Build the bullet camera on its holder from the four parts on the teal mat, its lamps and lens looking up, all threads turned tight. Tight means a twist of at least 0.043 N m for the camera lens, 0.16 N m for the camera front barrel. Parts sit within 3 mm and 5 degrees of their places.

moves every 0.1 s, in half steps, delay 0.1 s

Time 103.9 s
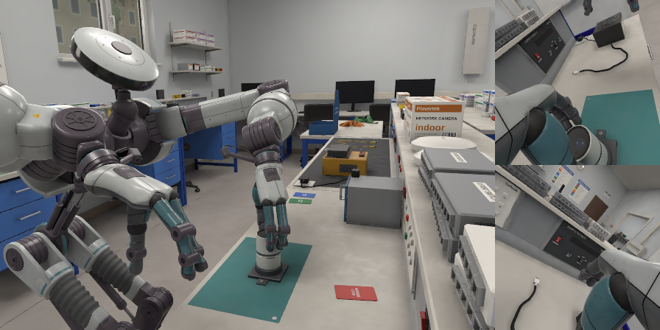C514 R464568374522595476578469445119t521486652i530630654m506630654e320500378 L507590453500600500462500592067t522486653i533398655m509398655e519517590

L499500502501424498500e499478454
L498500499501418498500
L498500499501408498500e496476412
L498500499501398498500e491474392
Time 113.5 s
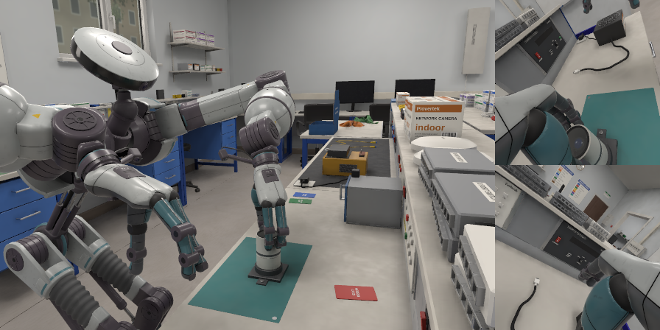C514 R464568374522595476578469445119t521486652i530630654m506630654e320499378 L507591453503600500478500597050t521479653i534409655m509409654e518510589

L499500497499558502500
L499500497501560503500e520598501
L501500498501564503500e520612488
L501500498501568503500
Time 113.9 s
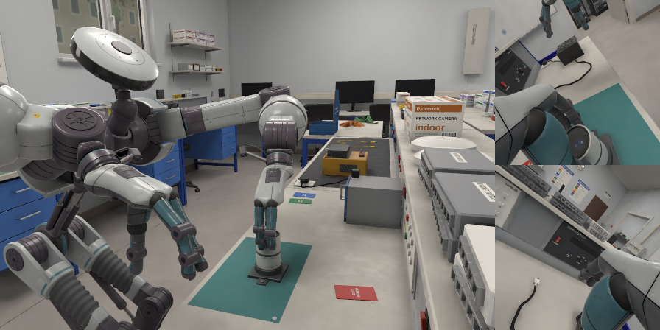C514 R464568374522595476578469445119t521486652i530630654m506630654e320499378 L507591453502600499529500596050t523480653i534409655m509409654e521529590

L498500499502570501500
L496500498502570501500
L496502498502570501500t498482497m500507498e504536441
L496502500503568499500
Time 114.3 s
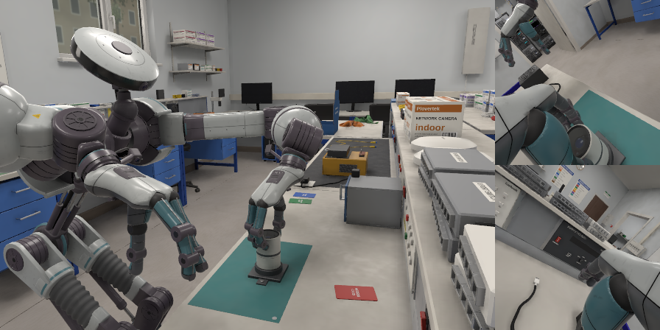C514 R464569374521595476578469445119t521486652i530630654m506630654e320500378 L507591452502600499568500574050t525480653i534408655m509410654e523539583

L497500501503568499500
L498500499504568500500t494482497e497512424
L498500499504562500500
L498500499503538499500t488482497
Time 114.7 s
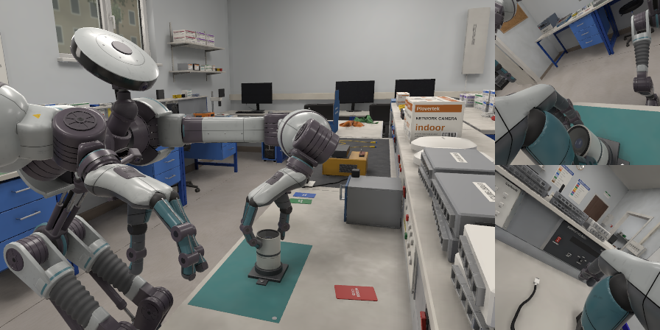C514 R464568374521595476578469445119t521486652i530630654m506630654e320500378 L506591452501600499594499534049t531479653i534409655m508411654e523544570

hold
L502500496t484483497
Lt483483496
Lt493490499i500506499m501504499
Lt497498500i500501500m500501500
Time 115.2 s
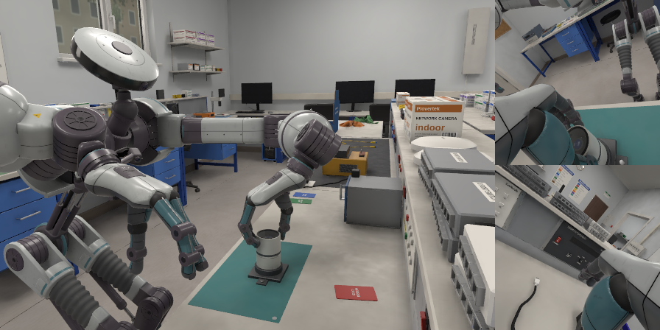C514 R464568375522595476578469445119t521486652i530630654m506630654e320500378 L506591453501600499597499525048t532478653i534410655m508410654e522544565

L502498496t500501500i500499500m500499500
L502498496
Lt499500500i500499500m500499500
Lt499501500m500499500
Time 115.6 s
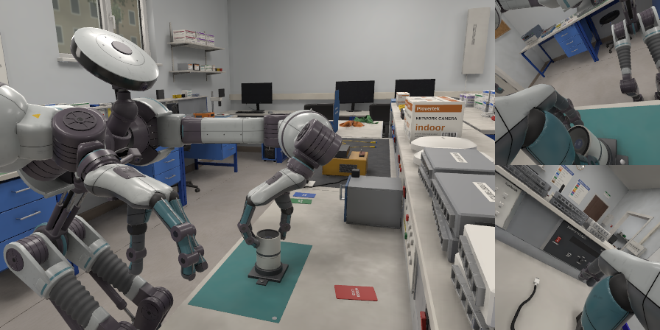C514 R464568374522595476578469445119t521486652i530630654m506630654e320500378 L506591453501600499597499524051t533480653i534408655m508409654e522544565

L501496498501498498500t499503500i499496500m500496500
L501490498500488500500t494507500i499490500m500492500e501486512
L500482500500478500500t490511500i499486499m501489500
L500476500500472500500t491509500i500490499m501490500
